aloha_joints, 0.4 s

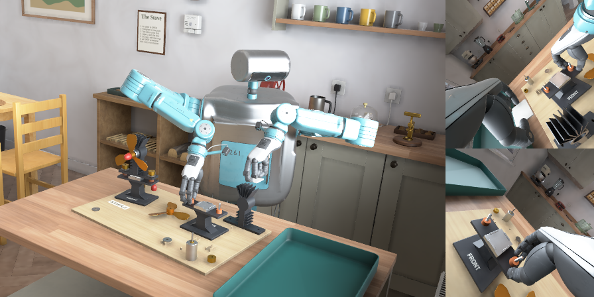R joints 134 33 -124 126 63 -73 113, 507 -153 103, 2 -1 -100, 97 -26 2, 28, tips 15 25 124, 21 68 125, 4 67 125. L joints 112 32 -83 108 74 -74 50, 538 47 195, 0 0 -100, -87 50 0, 22, tips 16 -21 107, 17 -71 108, 6 -45 64. Torso joints 199. Base. Camera 1917 53 707, -95 -8 -29, -10 99 7
[1.960, 0.551, -1.447, 1.882, 1.287, -1.290, 0.866, 0.23, 0.016, -0.021, 0.107, 0.017, -0.071, 0.108, 0.006, -0.045, 0.064, 2.339, 0.571, -2.165, 2.204, 1.106, -1.282, 1.972, 0.29, 0.015, 0.025, 0.124, 0.021, 0.068, 0.125, 0.004, 0.067, 0.125, 0.199, 0.000, 0.000, 0.000]

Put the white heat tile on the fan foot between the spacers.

[1.960, 0.551, -1.447, 1.882, 1.287, -1.290, 0.866, 0.07, 0.016, -0.024, 0.106, 0.018, -0.066, 0.106, 0.006, -0.045, 0.064, 2.401, 0.593, -2.116, 2.200, 1.199, -1.305, 1.904, 0.28, 0.015, 0.026, 0.124, 0.021, 0.068, 0.125, 0.004, 0.067, 0.125, 0.199, 0.000, 0.000, 0.000]
